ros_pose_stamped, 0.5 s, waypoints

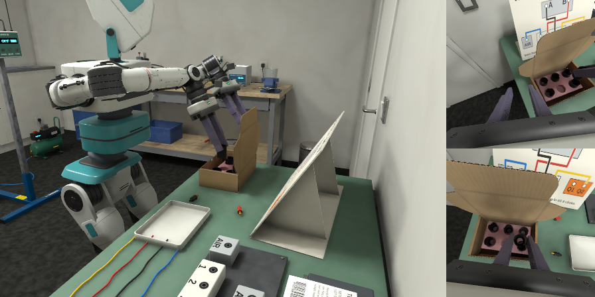R 539 -65 135, 46 -2 -89, -3 -100 0, 34. L 542 155 179, 59 -15 -79, -25 -97 0, 43. Base. Camera 913 -985 479, -35 87 -33, 93 37 0
right_pose: {position: {x: 0.5391, y: -0.0646, z: 0.1350}, orientation: {x: 0.972, y: -0.017, z: 0.236, w: 0.004}}
right_gripper: {position: 0.0338}
left_pose: {position: {x: 0.5424, y: 0.1550, z: 0.1793}, orientation: {x: 0.938, y: -0.121, z: 0.322, w: 0.041}}
left_gripper: {position: 0.0430}
base: {forward: 0.0000, left: 0.0000, turn_left: 0.000}

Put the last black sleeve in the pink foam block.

right_pose: {position: {x: 0.5263, y: -0.0188, z: 0.0809}, orientation: {x: 0.971, y: -0.016, z: 0.238, w: 0.001}}
right_gripper: {position: 0.0240}
left_pose: {position: {x: 0.5422, y: 0.1547, z: 0.1791}, orientation: {x: 0.938, y: -0.121, z: 0.322, w: 0.041}}
